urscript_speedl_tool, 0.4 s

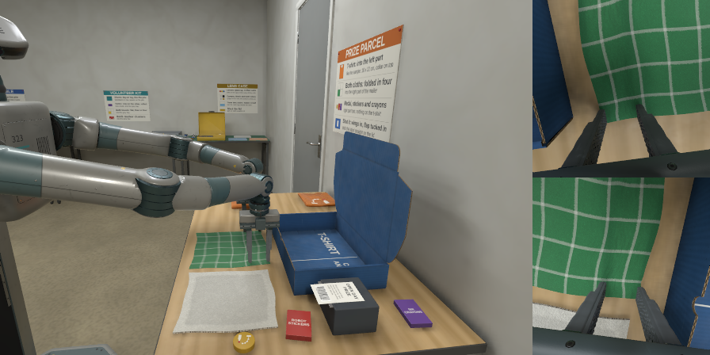R -19 522 894, 0 100 0, 99 0 13, 50. L -53 522 1126, 0 100 0, -99 0 -14, 50. Base. Camera 1302, 0 26 97, 100 -1 0

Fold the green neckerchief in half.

speedl(in_tool([-0.001, 0.000, 0.016, 0.00, 0.00, 0.00]), a=5) # right
rq_move(155) # right
speedl(in_tool([-0.001, 0.000, 0.016, 0.00, 0.00, 0.00]), a=5) # left
rq_move(156) # left
set_base([0.000, 0.000, 0.000])
